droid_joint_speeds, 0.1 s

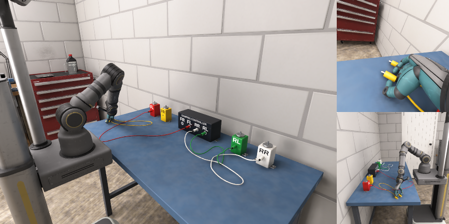R joints 2 50 47 113 32 -7 -43, 366 374 1, -28 32 -91, 76 65 0, 12, tips 14 22 91, 14 57 92, 5 36 62. Torso joints 511. Base. Camera -122 -855 526, 60 72 -34, 76 -65 -2

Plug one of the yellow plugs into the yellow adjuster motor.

[0.00, 0.00, -0.01, -0.01, 0.00, 0.01, 0.00, 0.85, 0.000, 0.000, 0.000, 0.000, 0.000, 0.000, 0.000, 0.000, 0.000, 0.000, 0.000, 0.000, 0.00]
